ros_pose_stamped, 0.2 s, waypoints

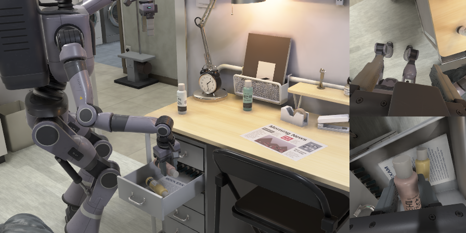R 351 -503 122, 9 18 -98, -95 -29 -14, 38. L 398 -66 585, 0 0 -100, 0 -100 0, 94. Camera -9 -1931 944, 25 89 -38, 96 -28 -4
right_pose: {position: {x: 0.3512, y: -0.5033, z: 0.1219}, orientation: {x: -0.803, y: 0.588, z: 0.018, w: 0.098}}
right_gripper: {position: 0.0381}
left_pose: {position: {x: 0.3982, y: -0.0658, z: 0.5855}, orientation: {x: 1.000, y: 0.000, z: 0.000, w: 0.000}}
left_gripper: {position: 0.0940}

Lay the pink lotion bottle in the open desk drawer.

right_pose: {position: {x: 0.3790, y: -0.4865, z: 0.0939}, orientation: {x: -0.800, y: 0.592, z: 0.027, w: 0.100}}
right_gripper: {position: 0.0322}
left_pose: {position: {x: 0.3983, y: -0.0656, z: 0.5852}, orientation: {x: 1.000, y: 0.000, z: 0.000, w: 0.000}}
